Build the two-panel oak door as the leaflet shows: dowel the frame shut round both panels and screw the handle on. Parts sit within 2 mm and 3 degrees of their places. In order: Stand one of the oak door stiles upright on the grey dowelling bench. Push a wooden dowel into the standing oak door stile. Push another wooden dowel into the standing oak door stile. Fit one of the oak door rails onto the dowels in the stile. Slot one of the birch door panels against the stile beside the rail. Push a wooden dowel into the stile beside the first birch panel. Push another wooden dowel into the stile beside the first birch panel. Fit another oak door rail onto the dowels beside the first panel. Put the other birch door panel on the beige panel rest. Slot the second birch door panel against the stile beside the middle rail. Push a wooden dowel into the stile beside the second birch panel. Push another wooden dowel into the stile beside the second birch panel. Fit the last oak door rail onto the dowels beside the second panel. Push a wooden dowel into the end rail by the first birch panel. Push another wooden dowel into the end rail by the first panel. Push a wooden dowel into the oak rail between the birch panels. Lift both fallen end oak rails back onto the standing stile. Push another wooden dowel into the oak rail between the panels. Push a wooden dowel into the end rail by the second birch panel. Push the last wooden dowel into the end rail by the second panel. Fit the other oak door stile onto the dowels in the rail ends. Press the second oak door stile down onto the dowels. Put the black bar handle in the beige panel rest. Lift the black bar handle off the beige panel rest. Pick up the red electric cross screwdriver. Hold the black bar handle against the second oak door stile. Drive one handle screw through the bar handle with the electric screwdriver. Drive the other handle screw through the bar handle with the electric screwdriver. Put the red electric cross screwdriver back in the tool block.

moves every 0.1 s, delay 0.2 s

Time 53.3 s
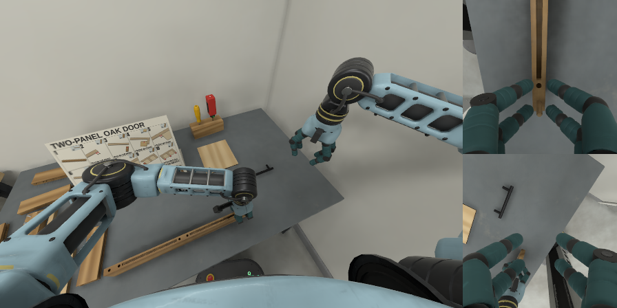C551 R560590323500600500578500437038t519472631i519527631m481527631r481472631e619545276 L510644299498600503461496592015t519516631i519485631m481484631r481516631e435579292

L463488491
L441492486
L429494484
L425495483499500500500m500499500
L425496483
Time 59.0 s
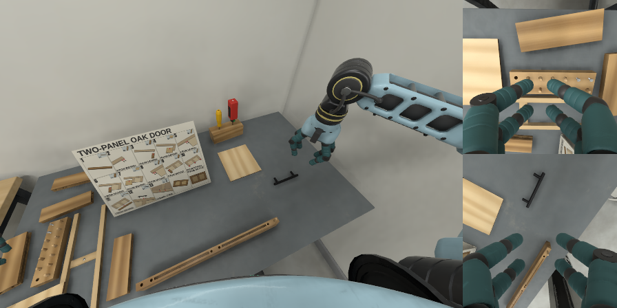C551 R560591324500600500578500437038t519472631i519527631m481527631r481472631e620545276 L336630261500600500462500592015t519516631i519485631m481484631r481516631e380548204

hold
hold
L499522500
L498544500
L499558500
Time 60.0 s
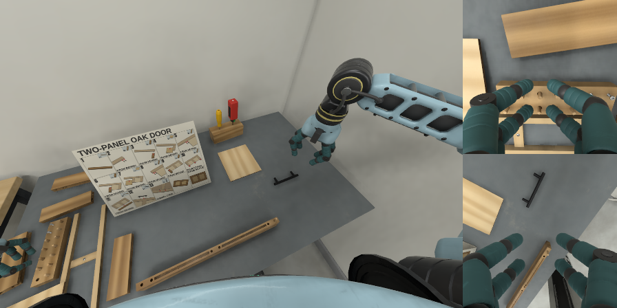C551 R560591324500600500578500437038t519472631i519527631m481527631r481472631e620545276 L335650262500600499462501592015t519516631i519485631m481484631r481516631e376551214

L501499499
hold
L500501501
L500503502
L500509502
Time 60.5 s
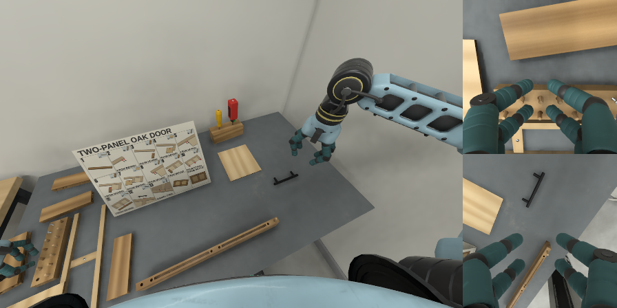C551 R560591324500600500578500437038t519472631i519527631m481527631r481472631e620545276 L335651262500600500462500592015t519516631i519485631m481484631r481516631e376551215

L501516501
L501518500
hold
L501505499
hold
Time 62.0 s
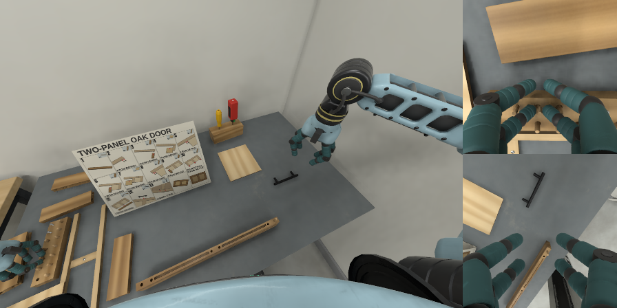C551 R560591324500600500578500437038t519472631i519527631m481527631r481472631e620545276 L335657262500600500462500592005t519511631i519489631m481488631r481511631e375553219

Lt500496500i500504500r500501499
Lt500496500i500504500
Lt500498498i500504498m500507498r500493498
Lt500497498i500505497m500509497r500491497
Lt500498498i500504497m500507498r500493498
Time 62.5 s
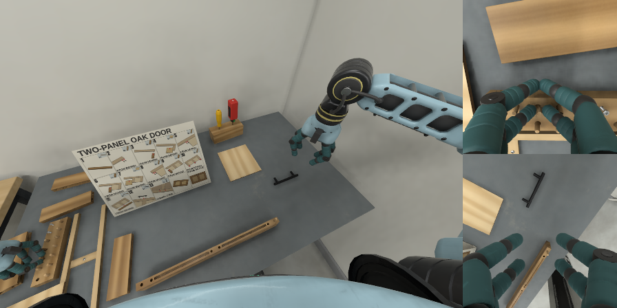C551 R560591324500600500578500437038t519472631i519527631m481527631r481472631e620545276 L335657262500600500462500592000t519506631i519493631m481488631r481511631e375553219

Li500503498
hold
hold
hold
hold
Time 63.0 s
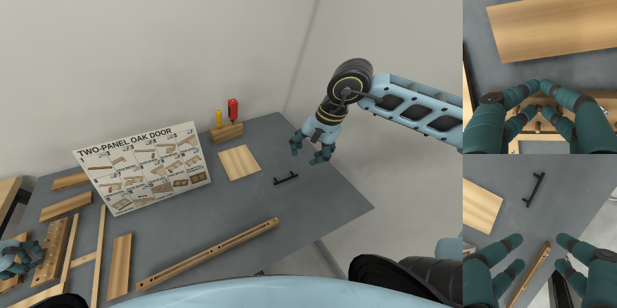C551 R560591324500600500578500437038t519472631i519527631m481527631r481472631e620545276 L335657262500600500462500592000t519506630i519493630m481489631r481509631e375553219

L501492499
L504482500
L519465502e506491470
L535451505e511488460
L548442507
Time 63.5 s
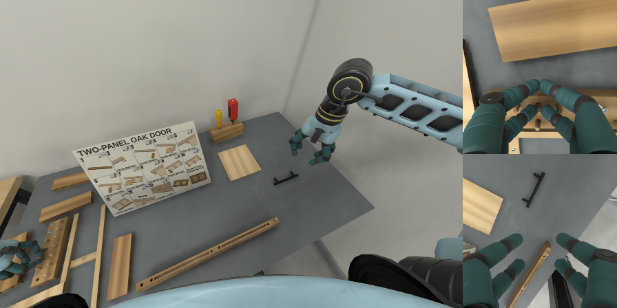C551 R560591324500600500578500437038t519472631i519527631m481527631r481472631e620545276 L335655262500600500462500592000t519506630i519493630m481489631r481509631e376552217

L553440508
L557448508500500499500
L560458509
L565473510e508495485
L570485512e503499494
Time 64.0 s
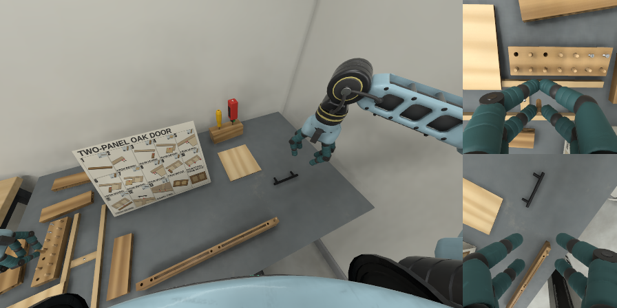C551 R560591324500600500578500437038t519472631i519527631m481527631r481472631e619545276 L353633266499600500462499592000t519506630i519493630m481489631r481509631e381546201

L573494515e498503503
L575500519
L573506526
L570509533
L568511538
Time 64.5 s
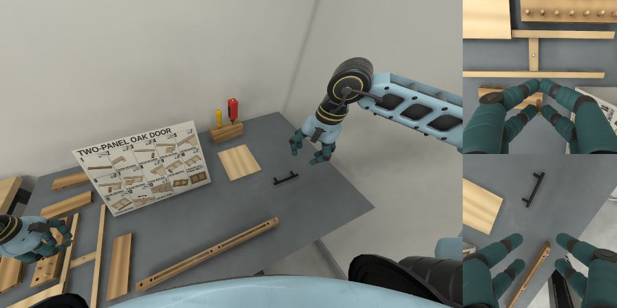C551 R560590324500600500578500437038t519472631i519527631m481527631r481472631e619545276 L382625271499600500462499592000t519506630i519493630m481489631r481509631e382544199

L568512540
L571511538
L574509534e496521578
L577506526
L578502520
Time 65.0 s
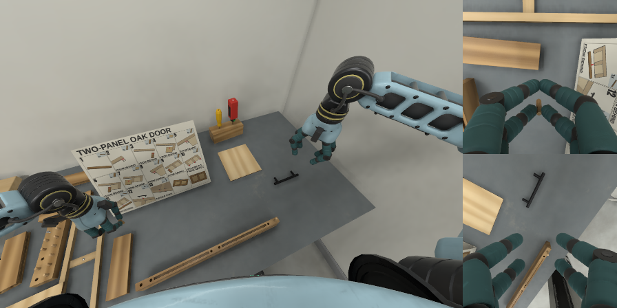C551 R560590324500600500578500437038t519472631i519527631m481527631r481472631e620545276 L414630288499600499462500592000t519506630i519493630m481489631r481509631e375553230

L580500512
L581497506
L581494499
L581492492
L579490486e549514561
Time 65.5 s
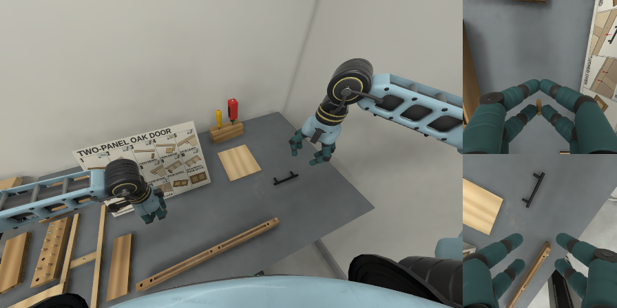C551 R560591323500600500578500437038t519472631i519527631m481527631r481472631e619545276 L444632295499600500462500592000t519506630i519493630m481489631r481509631e380561256

L578488482
L576488483t500499500i500503499
L576490486
L576493493t500499499
L577496499500499499500t500498499
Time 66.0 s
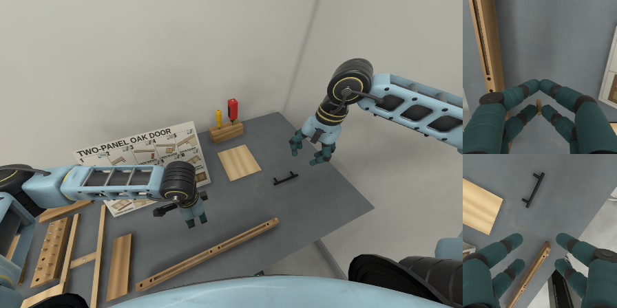C551 R560591323500600500578500437038t519472631i519527631m481527631r481472631e619545276 L477628290499600500462500592000t519506630i519493630m481489631r481509631e402568282

L579498505
L579499509
L580499511
L575499512
L553499508
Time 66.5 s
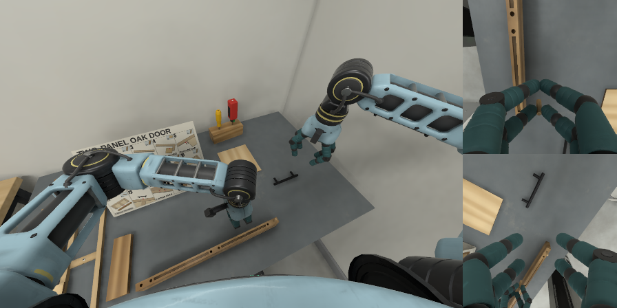C551 R560591323500600500578500437038t519472631i519527631m481527631r481472631e619545275 L510626290498600499461500592000t519506630i519493630m481489631r481509631e435572294

L527500504
hold
L499500501
hold
hold
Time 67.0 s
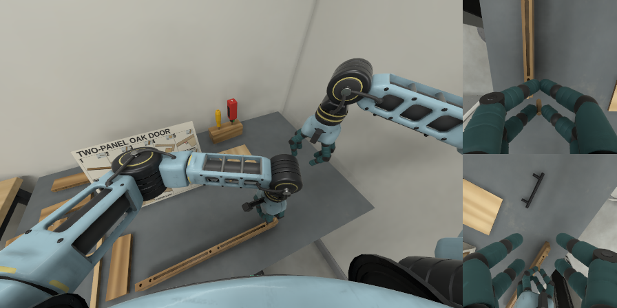C551 R560591323500600500578500437038t519472631i519527631m481527631r481472631e618545276 L530626293499600500461500592000t519506630i519493630m481489631r481509631e454571294

hold
hold
L498500499
hold
hold
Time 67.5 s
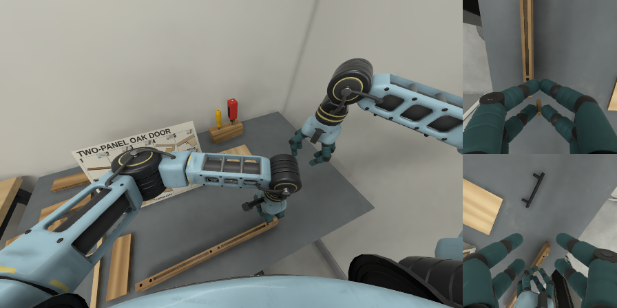C551 R560591323500600500578500437038t519472631i519527631m481527631r481472631e619545276 L530626293500600500461500592000t519506630i519493630m481489631r481509631e454571294

hold
hold
L500511491
L501522484501501501500
L502530481
L502530483
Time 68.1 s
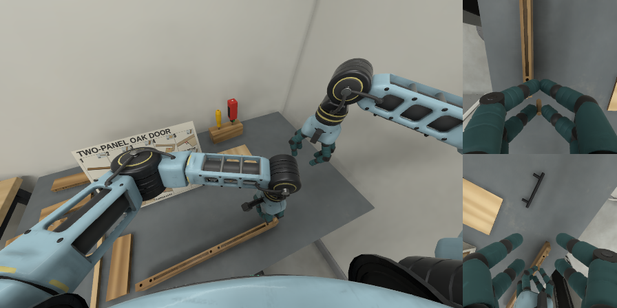C551 R560591323500600500578500437038t519472631i519527631m481527631r481472631e619545276 L530628292500600500461500592000t519506630i519493630m481489631r481509631e454573293

L501529488
L501526492
L500518495
hold
hold
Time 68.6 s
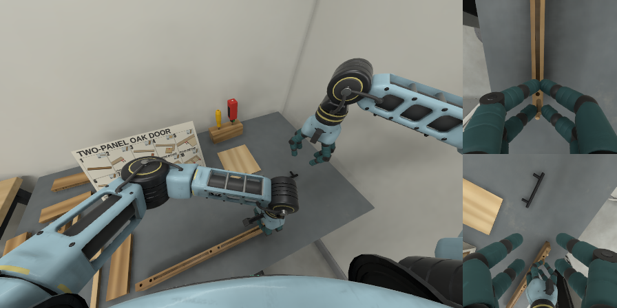C551 R560591323500600500578500437038t519472631i519527631m481527631r481472631e619545276 L531641287499600501462499592000t519506630i519493630m481489631r481509631e456577291

hold
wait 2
L499500500
L499502500
L499505500
L499508499
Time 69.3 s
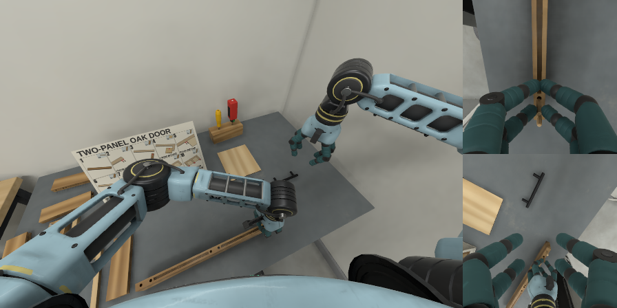C551 R560591323500600500578500437038t519472631i519527631m481527631r481472631e619545276 L531642286499600501462499592000t519506630i519493630m481489631r481509631e456578291

hold
L499504499
hold
hold
hold
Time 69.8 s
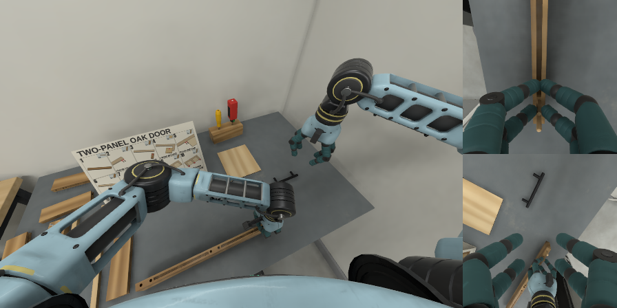C551 R560591323500600500578500437038t519472631i519527631m481527631r481472631e619545276 L531644287499600501462499592000t519506630i519493630m481489631r481509631e456579291

L499500499m500506498
Lt500501500i500500499m500503499r500497499
Lt500505500i500495500m500499499r500502499
Lt500508501i500492501m500496500r500506500
Lt500507501m500496500r500506500
Lm500496500
Lt500502500m500498500
hold
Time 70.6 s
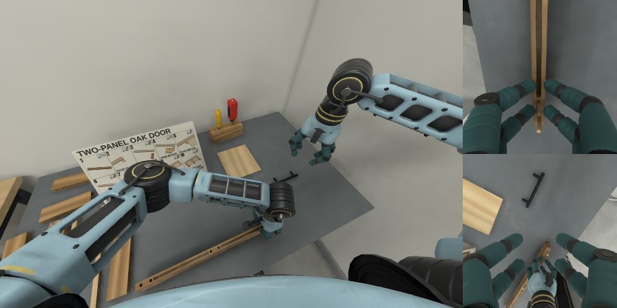C551 R560591323500600500578500437038t519472631i519527631m481527631r481472631e619545276 L531645287499600501462499592010t519513631i519487631m481486631r481513631e456579290

Li500499500
hold
L499498499
L499493499
L499487499
L499488499
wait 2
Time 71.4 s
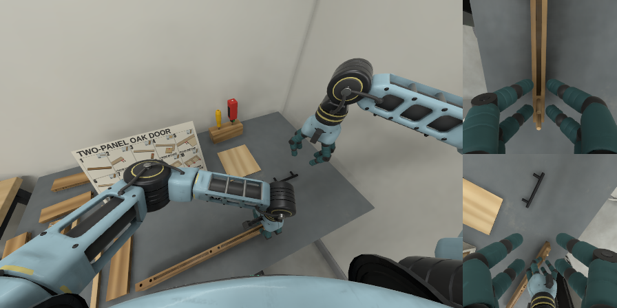C551 R560591323500600500578500437038t519472631i519527631m481527631r481472631e619545276 L531643286499600501462499592014t519515631i519485631m481484631r481516631e456578291

hold
hold
Le500507497
Le499522490
Le498536481
Le500544474
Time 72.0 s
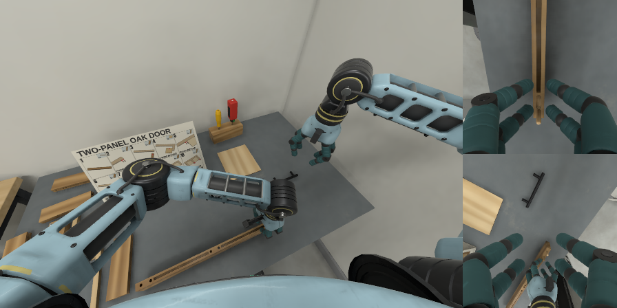C551 R560591323500600500578500437038t519472631i519527631m481527631r481472631e619545276 L531641286499600501462499592014t519515631i519485631m481484631r481516631e456580290

L499500499501500500500e503544470
Le506541467
Le508536465
Le507525473
hold
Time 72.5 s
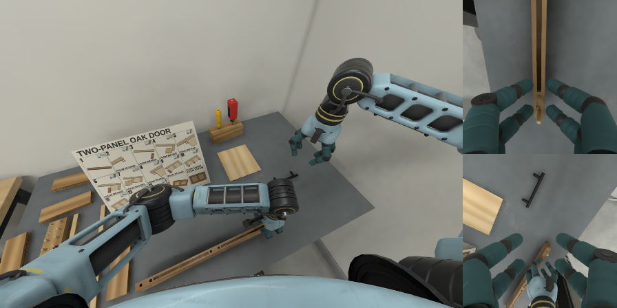C551 R560591323500600500578500437038t519472631i519527631m481527631r481472631e619545276 L531641286499600500462500593014t519515631i519485631m481484631r481516631e456594281

hold
hold
hold
hold
L476496509500492500500t500502500i500498500m500498500r500502500e476494513
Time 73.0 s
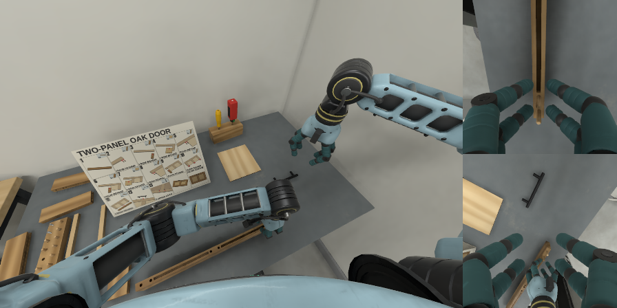C551 R560591323500600500578500437038t519472631i519527631m481527631r481472631e619545276 L531641287499600501462499592014t519515631i519485631m481484631r481516631e458600274

L452493519500484500500t500514500i500486500m500486500r500514500e451485524
L433490527500478500500t500526500i500474500m500475500r500526500e432475530
L427489529500477500500t500529500i500471500m500471500r500529500e429475521
L426489529499476500500
L427488529499476500500
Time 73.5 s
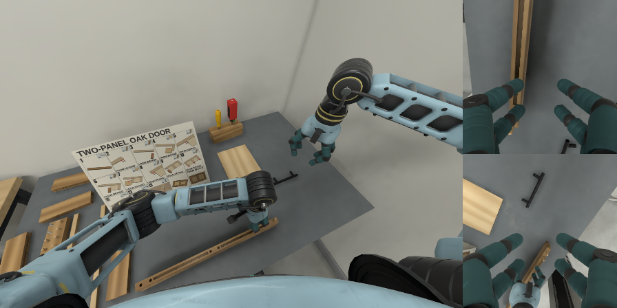C551 R560591323500600500578500437038t519472631i519527631m481527631r481472631e619545276 L516639293499600501447498585049t519534632i519468632m481468632r481532632e445597280

L428489529499476500500
L427489529500476500500
L427489529500476501500
L426489529500476501500
L427489529499476501500
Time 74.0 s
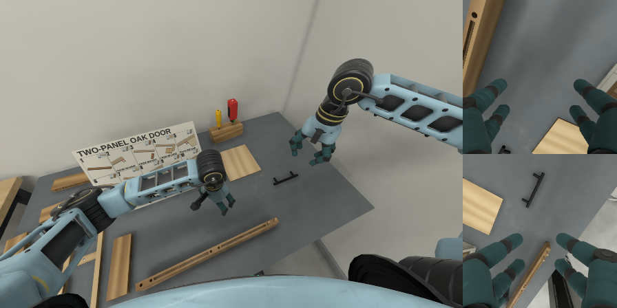C551 R560591323500600500578500437038t519472631i519527631m481527631r481472631e619545275 L487634306500600500421500561079t519548631i519453631m481452631r481547631e418591279

L427489529500476500500
L428489529500476500500
L427489529500477501500
L428489529500477501500
L432489527500478501500
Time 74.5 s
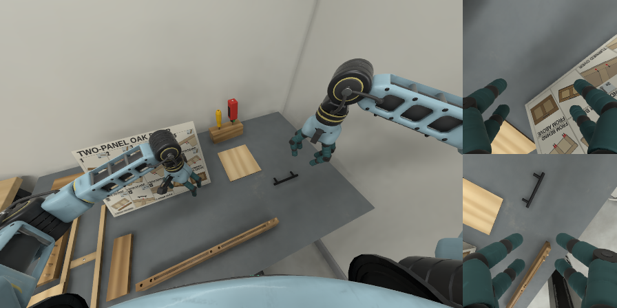C551 R560591323500600500578500437038t519472631i519527631m481527631r481472631e619545275 L453630320500600499404500527079t519548631i519453631m481452631r481547631e397583269

L451492519501484501500
hold
hold
hold
L500499499500500500500
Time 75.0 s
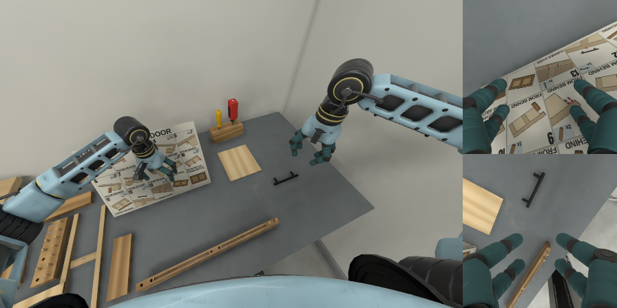C551 R560591323500600500578500437038t519472631i519527631m481527631r481472631e620545275 L435627328500600500400500507079t519548631i519453631m481452631r481547631e392579265

hold
hold
L500500499
B500501503
B501505512
B502511526
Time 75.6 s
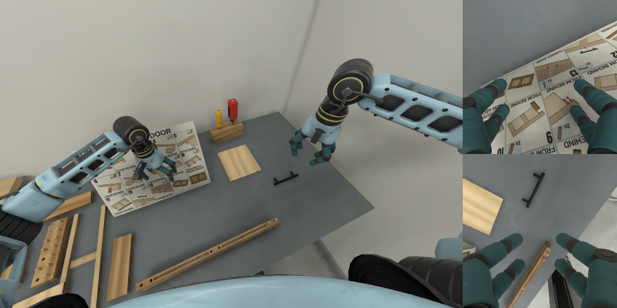C551 R560591323500600500578500437038t519472631i519527631m481527631r481472631e619545276 L435627328500600500400500507079t519548631i519453631m481452631r481547631e392579265

B503517540
B504522552
B504527562
B504530569
B504532574
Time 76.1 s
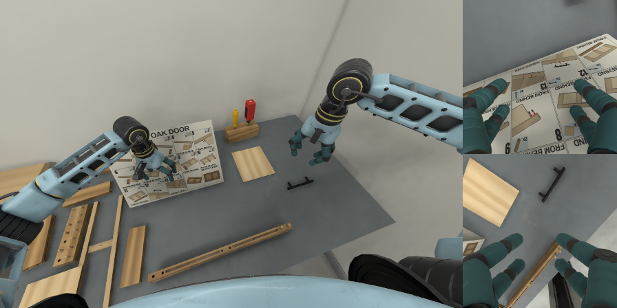C551 R560591323500600500578500437038t519472631i519527631m481527631r481472631e618545276 L434627328500600500400500507079t519548631i519453631m481452631r481547631e391579265

B504533576
B504533576
B504531573
B504528568
B504525559
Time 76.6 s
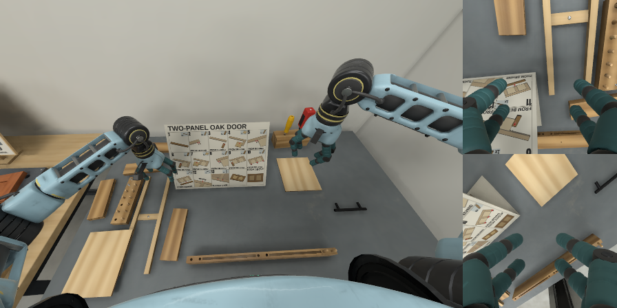C551 R560591323500600500578500437038t519472631i519527631m481527631r481472631e617545278 L435627328500600500400500507079t519548631i519453631m481452631r481547631e389579262

B503521548
B502516536
B501509522
B501503509
hold
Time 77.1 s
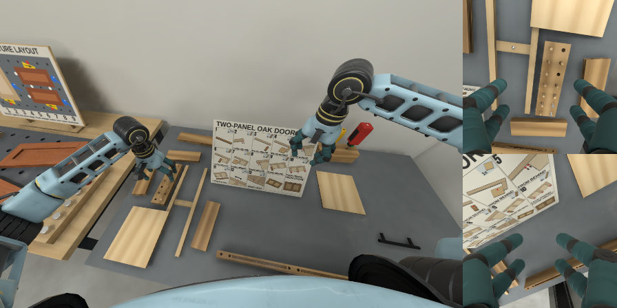C551 R561591323501600500578500437038t519472631i519527631m481527631r481472631e620545276 L436627328500600500400500507079t519548631i519453631m481452631r481547631e392579264

hold
hold
hold
L495502501
L479511512
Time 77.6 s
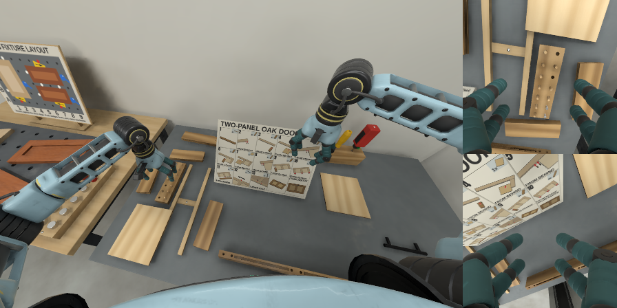C551 R560591323500600500578500437038t519472631i519527631m481527631r481472631e619545275 L435627328500600500400500507079t519548631i519453631m481452631r481547631e391579265

L460521525500499500500
L444530535
L437533539
L435534540501499500500
L439532537501498501500
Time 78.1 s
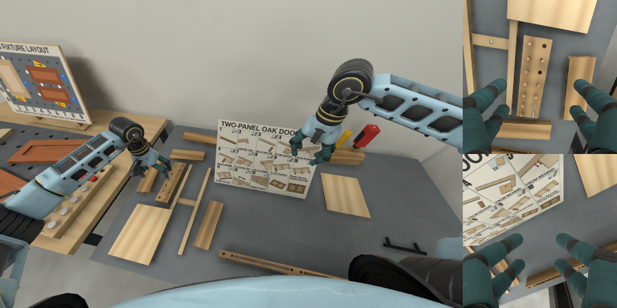C551 R560591323500600500578500437038t519472631i519527631m481527631r481472631e619545276 L422634337501600499400501506079t519548631i519453631m481452631r481547631e393579267

L456522525
L477511512
hold
hold
L499499499
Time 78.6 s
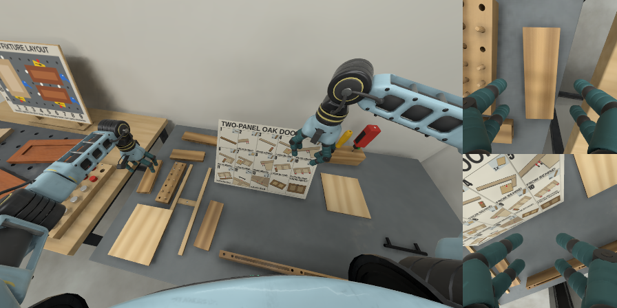C551 R560591323500600500578500437038t519472631i519527631m481527631r481472631e620545275 L404644348501600498400501504079t519548631i519453631m481452631r481548631e399579273

hold
L500510500501500500500
L502529500501501500500
L502544500501501500500
L502548499
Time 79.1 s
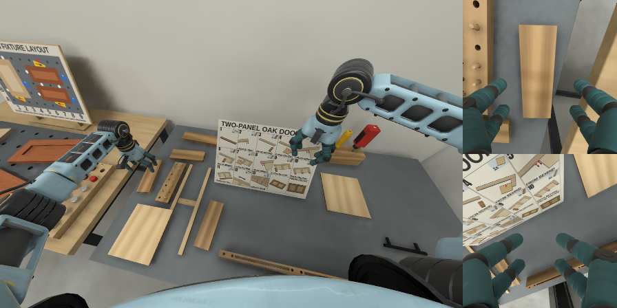C551 R560591323500600500578500437038t519472631i519527631m481527631r481472631e620545275 L403646349500600500400500504079t519548631i519453631m481452631r481548631e399580273

L501539499
L501523498
hold
hold
L500500499501500500500
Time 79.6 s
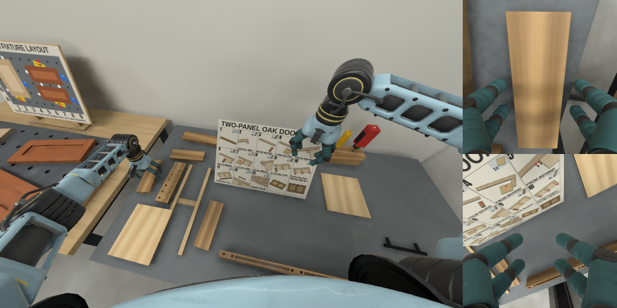C551 R560591323500600500578500437038t519472631i519527631m481527631r481472631e620545275 L403661349500600500400500505079t519548631i519453631m481452631r481548631e405584275

L500499499
hold
hold
Lt500496500i500504500m500504500r500495500
hold
Lt500496500i500504500r500495500
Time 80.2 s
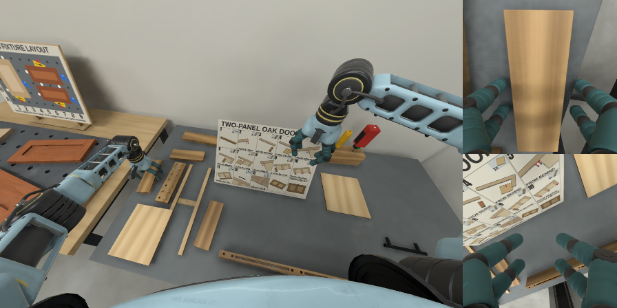C551 R560591323500600500578500437038t519472631i519527631m481527631r481472631e620545275 L404662349500600501400500505079t519548631i519453631m481452631r481547631e405585275

Lt500496500i500504500m500504500r500495500
Lt500496500i500504500m500504500r500495500
Lt500495500i500504500m500504500r500495500
Lt500495500i500504500m500504500r500495500
Lt500495500i500505500m500504500r500495500
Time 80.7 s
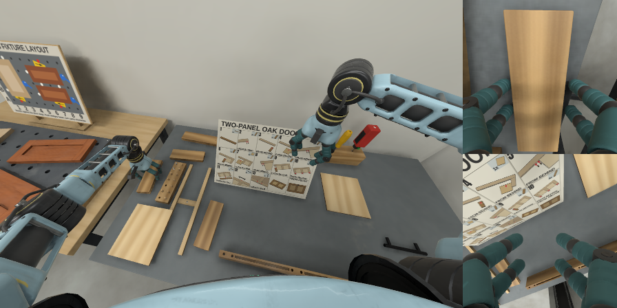C551 R560591323500600500578500437038t519472631i519527631m481527631r481472631e620545275 L404662349500600501400500505066t519541631i519458631m481458631r481540631e405585275

Lt500495500m500504500r500495500
Lt500495500i500500499m500505500r500495500
Lt500495500i500499500r500499500
Lt500489498i500518497m500517497r500483497
Lt500479495i500536491m500534491r500467490
Lt500470489i500548481m500547481r500455480
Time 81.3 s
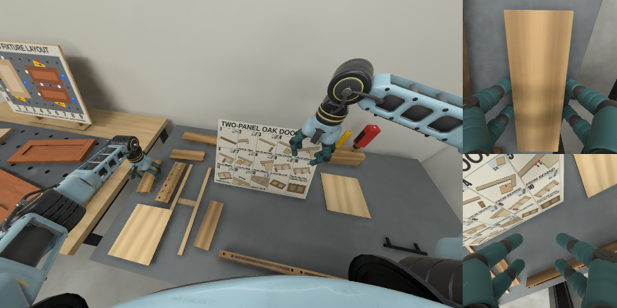C551 R560591323500600500578500437038t519472631i519527631m481527631r481472631e620545275 L404662349500600501400500505057t519534631i519461631m481462631r481535631e405585275

Lm500546482
Lt500471490m500545482
Li500545482
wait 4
L501498499
hold
hold
hold
R474494496500489500500i500499500m500499500r500501500 L500486498
R448488494500478500500t500504499i500494499m500494499r500507499 L501474498501501500500
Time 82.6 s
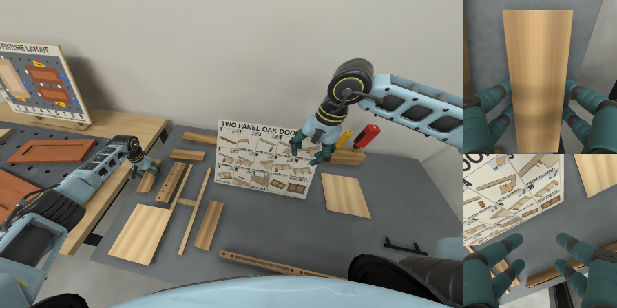C551 R560591323500600500578500437038t519472631i519527631m481527631r481472631e620545275 L404662349500600501400500505052t519532630i519464631m481464631r481532631e405585275

R427484492500470500500t500501500i500499500m500499500r500501500 L504463495503504498500
R420483491500467500500t500505499i500493498m500493498r500507498 L510459491505508495500
R419483490500467500500t500499500i500502500m500502500r500498500e444484547 L519457485508514491500
R420483489500466501500i500502501e438483542 L529456478511520488500
R421483489500467501500t500498501 L537458473515525485500
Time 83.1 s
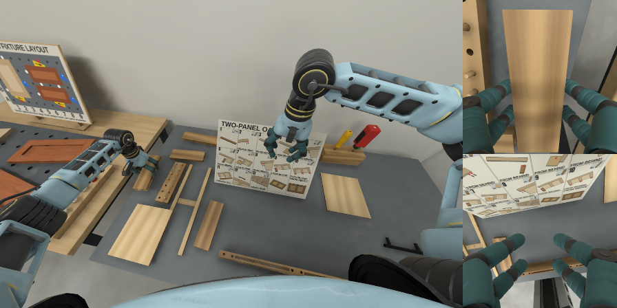C551 R537586321501600500594499466030t519476630i519523630m481523630r481477630e609542289 L406650347503600505401502511052t519532630i519464631m481464631r481532631e398582270

R425484489500468501500m500502501 L542460470517528483500
R446488492500477501500 L545462469518530482500
L546463469518531481500
R492498498 L547463469518532481500
L547463469519532481500
